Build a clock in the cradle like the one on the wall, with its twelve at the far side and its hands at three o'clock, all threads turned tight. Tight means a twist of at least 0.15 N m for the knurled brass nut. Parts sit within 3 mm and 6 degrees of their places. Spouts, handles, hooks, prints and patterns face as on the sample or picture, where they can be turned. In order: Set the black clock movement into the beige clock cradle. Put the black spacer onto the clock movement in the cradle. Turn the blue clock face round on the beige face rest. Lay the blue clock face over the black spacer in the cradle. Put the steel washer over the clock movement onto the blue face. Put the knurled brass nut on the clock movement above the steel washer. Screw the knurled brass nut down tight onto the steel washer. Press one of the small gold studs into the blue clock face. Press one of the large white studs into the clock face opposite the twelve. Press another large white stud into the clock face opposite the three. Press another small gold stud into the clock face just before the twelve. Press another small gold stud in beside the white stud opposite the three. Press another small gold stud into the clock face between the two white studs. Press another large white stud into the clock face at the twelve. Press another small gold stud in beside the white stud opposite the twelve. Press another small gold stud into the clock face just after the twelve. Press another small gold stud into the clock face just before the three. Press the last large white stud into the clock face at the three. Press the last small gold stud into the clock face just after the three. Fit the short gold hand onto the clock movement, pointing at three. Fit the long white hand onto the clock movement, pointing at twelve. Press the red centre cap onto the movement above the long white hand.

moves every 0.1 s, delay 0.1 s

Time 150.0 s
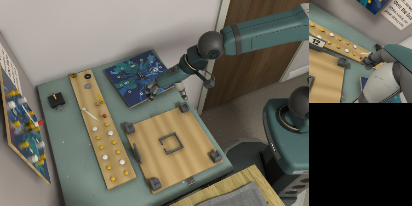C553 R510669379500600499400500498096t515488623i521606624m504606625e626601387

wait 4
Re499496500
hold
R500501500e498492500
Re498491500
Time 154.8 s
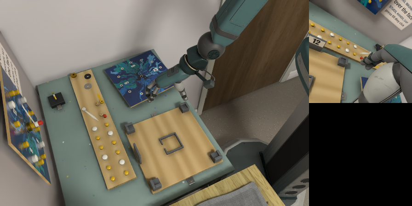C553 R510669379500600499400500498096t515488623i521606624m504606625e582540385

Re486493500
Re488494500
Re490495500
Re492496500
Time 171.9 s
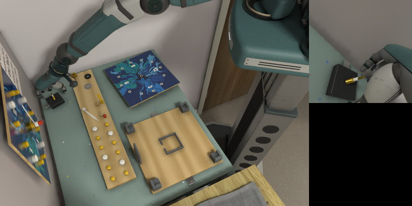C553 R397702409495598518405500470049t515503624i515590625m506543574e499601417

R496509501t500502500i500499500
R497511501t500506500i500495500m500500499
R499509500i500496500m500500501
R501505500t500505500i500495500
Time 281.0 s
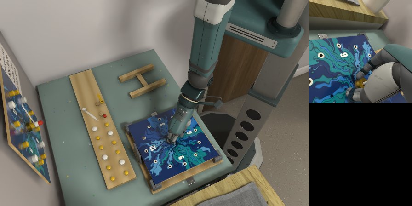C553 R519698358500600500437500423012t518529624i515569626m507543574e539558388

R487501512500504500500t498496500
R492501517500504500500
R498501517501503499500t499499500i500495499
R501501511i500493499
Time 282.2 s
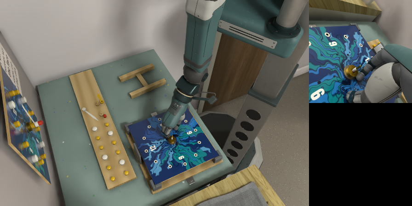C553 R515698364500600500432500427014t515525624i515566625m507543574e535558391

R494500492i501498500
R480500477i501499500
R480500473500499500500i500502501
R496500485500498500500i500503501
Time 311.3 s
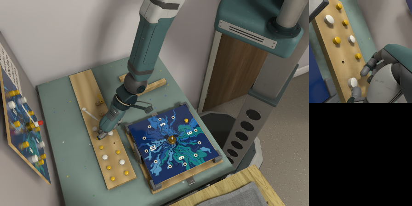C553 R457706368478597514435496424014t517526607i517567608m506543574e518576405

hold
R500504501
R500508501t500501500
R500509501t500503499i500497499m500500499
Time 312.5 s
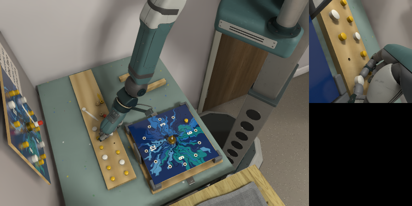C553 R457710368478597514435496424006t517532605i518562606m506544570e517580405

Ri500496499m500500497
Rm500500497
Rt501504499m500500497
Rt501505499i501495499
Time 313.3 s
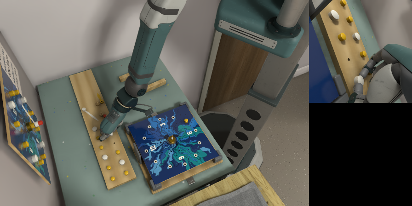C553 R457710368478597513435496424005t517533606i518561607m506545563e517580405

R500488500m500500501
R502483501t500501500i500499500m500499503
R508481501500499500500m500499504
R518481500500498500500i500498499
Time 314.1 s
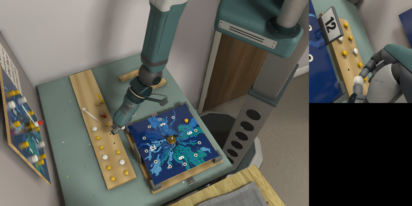C553 R472697368476596512440495420006t517532606i518562607m506544567e522564404

R549491499500494499500
R550493499501493499500
R551495499500493500500i500498499
R551496499500492500500
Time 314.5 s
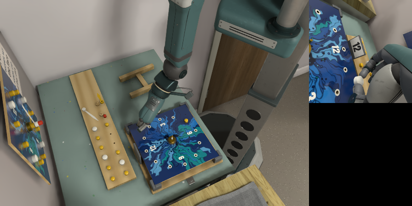C553 R494693368475596510448496415006t517532606i518562608m506544568e529556399

R551498498500492499500
R550499498500491499500
R550502498500491500500
R550505498500490500500
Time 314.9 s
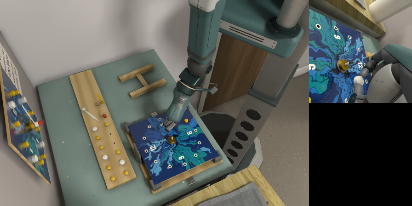C553 R515692368474596507459495409006t517532606i518562607m506544568e536553393

R548509499500490499500
R540512499500491499500
R526514499500494500500
R514512499500497500500
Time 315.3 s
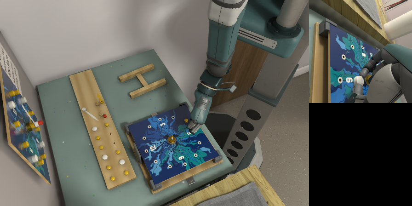C553 R533696368473596503472496404006t517532606i518562607m506544568e544558385

R506506499
hold
hold
R500500500500500500500
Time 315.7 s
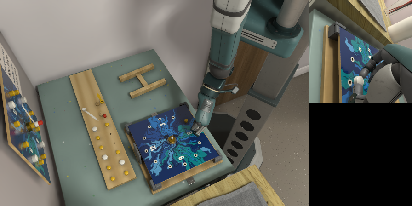C553 R536699368474596503474496404006t517532606i518562607m506544568e545561382

R500502500
R500506500
R501509500
R500508500
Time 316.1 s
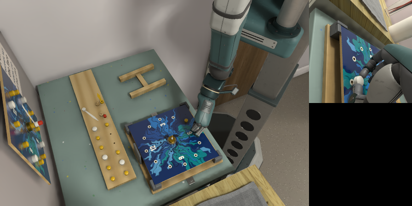C553 R536700368474596503474496404006t517532606i518562607m506544568e545562382

R500506500i500499500
R500503500t500501500i500499500
Rt500498500i500502500
R500498500t500497500i500503500
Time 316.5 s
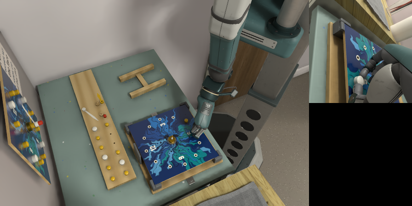C553 R536702368474596503474496404006t517532606i518562608m506544568e544565381

R500496500
R500493500t500498500
R500492500500504496500t500505500i500495500m500500506
R499495500499513488500t500505500
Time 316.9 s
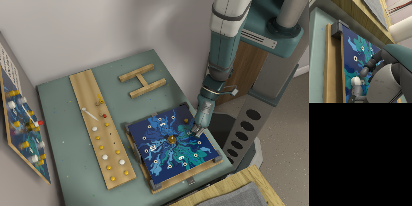C553 R536700368474597503473496404010t517529606i518565608m506544569e545564382

R498498500497520484500i500495500
R498499500494523484500i501495500
R499500501494519488500i501495500
R500500501497510494500t501501500i501495500
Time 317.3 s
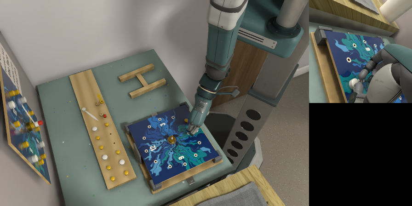C553 R536700368497600501446500416001t517535606i518558608m506544574e544560384

Rt500503500i500495500
Rt500503500i500495500
Rt500503500
R500502500t500503500
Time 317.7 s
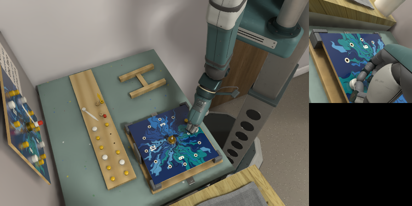C553 R536700368500600500442500419000t517537606i519552608m507544574e543559384

R500506500t500504500
R500510500t500505500
R500512501t500500499i500499500
R500513501t501503499i501496499m500500499
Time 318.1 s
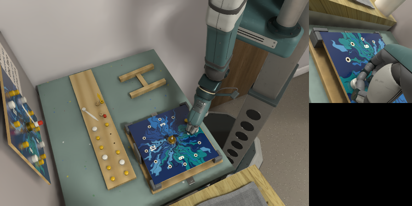C553 R536701368500600500442500419000t517540606i519551607m507544574e543561384

Rt501506497i501494497m500500497
R501511501t501508498i501493498
Ri501493498m500500497
Rt502508498m500500497
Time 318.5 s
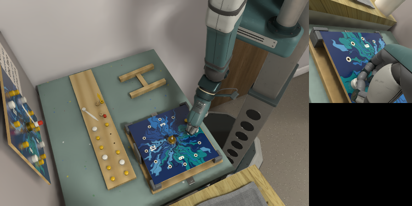C553 R536702367500600499442499419000t517539604i520550605m507544571e543562383

R501507501t502507498i501494498
R501499502t501502500i500500501m500500501
R496492499t501492502i498512502m500499503
R487489492t500488502i497516502m500499504
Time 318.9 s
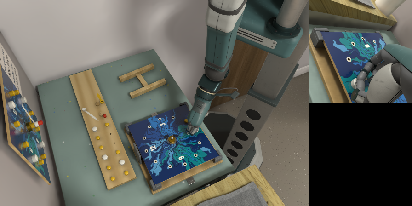C553 R536701367500600500442500419000t517539605i520551606m507544570e543561384

R476487486500501501500m500500502
R466485480500502502500m500500502
R460484477500502502500i500502500
R457484478501502502500t500499500
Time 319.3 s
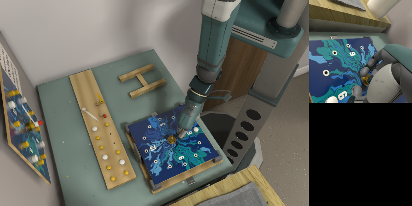C553 R525695360498600500440499420011t517528607i517566608m507543573e542555387

R456485479501502502500
R455487479500502503500
R454488479500501503500
R454491480501501503500
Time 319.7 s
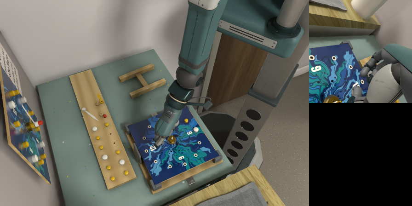C553 R506689350495600501438498421012t517528607i517566608m507543574e539552391

R453495482501501503500
R453500483501501503500
R454507484501500503500
R459515488501500503500
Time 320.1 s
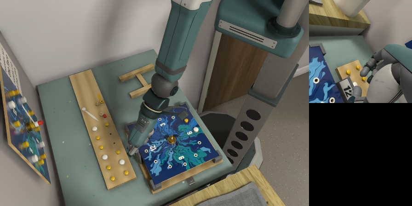C553 R485688342492600503438497422012t517528607i517566608m507543574e534556393

R466524492500500503500
R475533497500500503500
R485535501
R493531503
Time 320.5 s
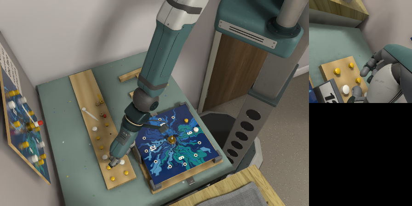C553 R472699338488599505438496422012t517528607i517566608m507543574e529571393

R498521503500500501500
R500510502
hold
hold
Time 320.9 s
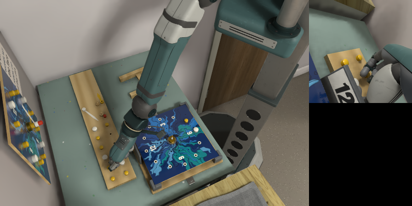C553 R471707339488599505438496422012t517528607i517566608m507543574e527580393

R500504501
R500508501t500501500i500499500
R500509500t500503499i500497499m500500499
R500507500t500501500i500499500m500501500
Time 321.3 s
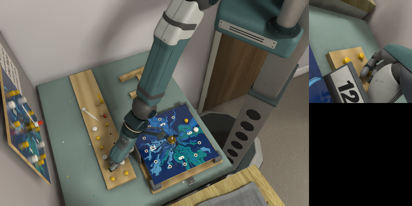C553 R471709339487599505438496422011t517528607i518566608m507543574e527582393

R500503500
hold
Rt500504500i500495500
hold
R500502500
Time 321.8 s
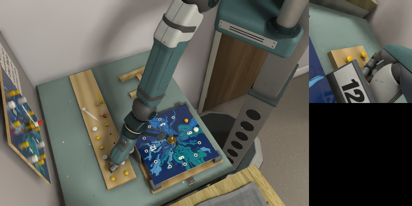C553 R471710339487599505438496422009t517530606i518564608m507544574e527584393

Rt500498500i500499500
Rt500500499i500498499m500500499
R501502501t501503498i501496498m500500497
Rt501505498i501495498
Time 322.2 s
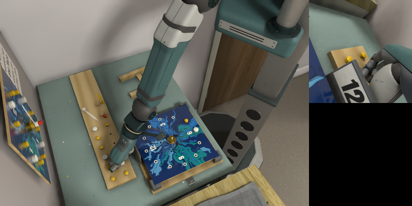C553 R471710339487599505438496422007t517531606i518561608m507544574e527584393

Rt501504499m500500497
Rt501505499i501495499m500500497
Rm500500497
Ri501494498m500500497
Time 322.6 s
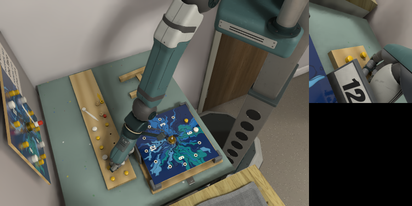C553 R471710339487599505438496422005t518532606i518561607m507544570e527584393

hold
Rm500500497
hold
R500501500t500503498i500495498m500500497
R500499500t500502499i500496499m500501498
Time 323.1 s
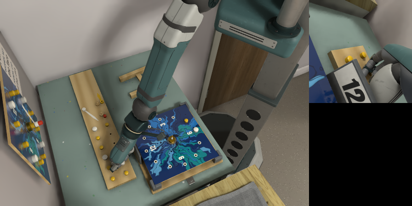C553 R471710339487599505438496422005t518532606i518561608m507544565e527584393

R500495500i500497499
R500489500t500501499
R500482498m500500502
R502478494500499500500
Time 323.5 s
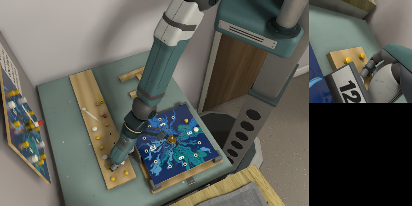C553 R471708339487599505438496422005t518532606i518561608m507545563e527581393

R507474488500497500500i500497499m500499503
R519470484500496500500
R531468483500494500500m500499502
R541473485500493500500t500500499
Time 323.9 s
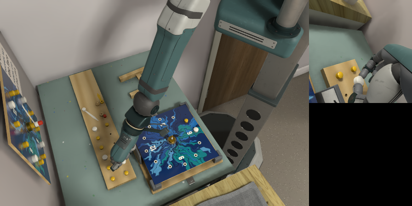C553 R475697334487599504441495420005t518532606i518561608m507544566e530571391

R547482489500493500500m500500501
R550490493500492499500m500500501
R552497497501492499500t500501500
R553504501500492499500
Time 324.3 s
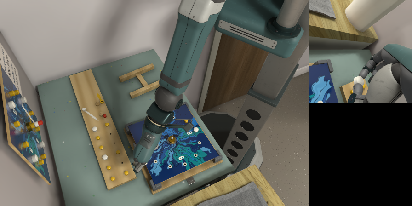C553 R494688330486599502450495414006t518532606i518561608m507544568e539559388

R551511504500493500500
R548517507500493500500
R541521509500494499500
R530521508500496499500
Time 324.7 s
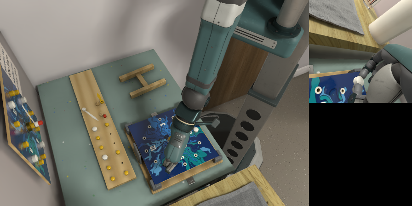C553 R515692332486599501460495409005t518532606i518561608m507544568e546557383

R518516506
R508507503500499500500
R503502501
hold
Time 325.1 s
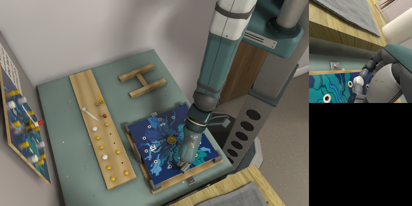C553 R524699335486599501463496407005t518532606i518561608m507544568e548562380

hold
R500504500
R500508500
R500509500
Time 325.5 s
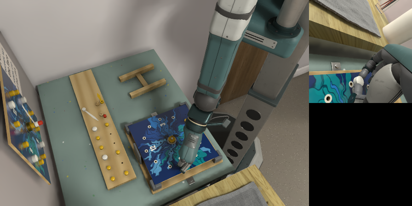C553 R524700335486599501463496407005t518532606i518561608m507544568e548562380

R500507500t500500499i501498499m500500501
R500504500t500500499i500499500m500500501
Rt500499500i500501500m500500499
R500499500t500497501i499503500m500500499
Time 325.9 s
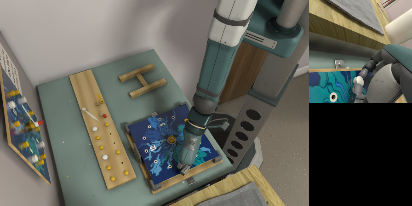C553 R524703335486599501463496407006t518531606i518561608m507543569e548565379

R500497500t500496501i500503500
R500494501t500497500
R500492501500502499500t500505500i501494500m499500506
R499493500499509492500i501494499
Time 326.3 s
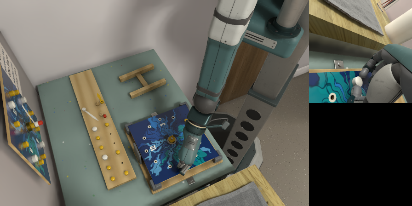C553 R524701335486599501463496407011t518528607i518564609m507544568e548564379

R499497500498516487500t500505500i501494499m500500505
R499499500498513490500t500503499i501494499
Ri500495500
Rt500502500i500495500
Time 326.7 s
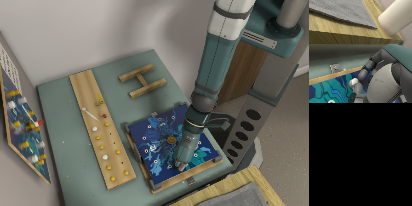C553 R524700335500600500448500414001t518534607i519557608m506543574e547562380

Rt500503500i500496500
R500501500t500503500
R500505500t500504500
R500508500t500504500
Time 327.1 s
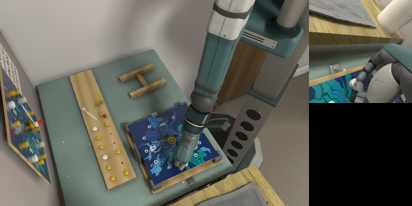C553 R524700335500600500448500415000t518537606i519551608m507543574e547562380

R500510500t500504500
R501513501t500504500
hold
R500512501
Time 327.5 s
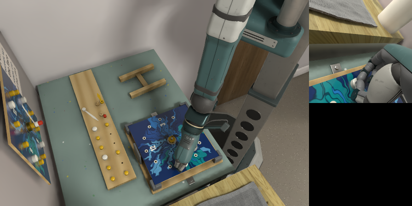C553 R524701335500600499448499415000t517540605i519551606m507543574e547564380

hold
hold
R500503501t500491502i498512502
R498495500t501491502i498514502
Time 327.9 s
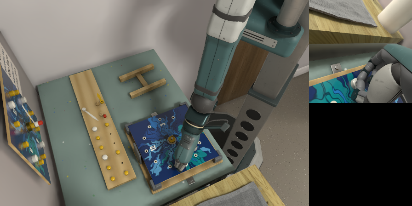C553 R524701335500600499448499415000t517540605i519551606m507543574e547564380

R489491494t501484501i498519501
R478489489500502501500t500491501i499509500
R465489485500503501500t500497500i500501500
R455491482500504501500
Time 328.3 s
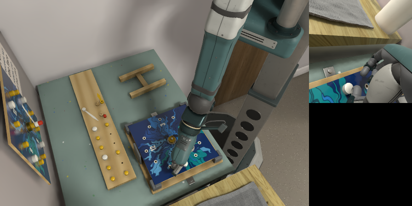C553 R520698332500600500447500415015t518526607i517569608m506543574e546562381

R450494483500504502500t500502499i500497500
R448496486500504502500
R448499489500504502500
R447502491500504502500
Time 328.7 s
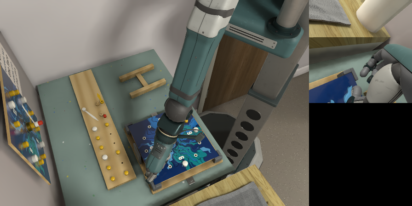C553 R499696325498600500442499419012t518528606i517566608m506543574e540566384

R447506494499504502500
R448509497499504503500
R454514502500504503500
R462518506500503502500
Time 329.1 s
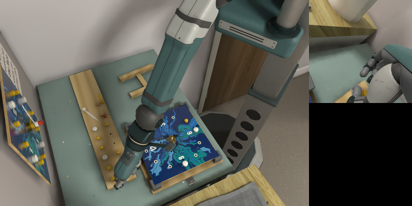C553 R477698321495600501437497422012t518528606i517566608m506543574e533578387

R475519509500502502500
R487517511499502502500
R495510507
R499504503
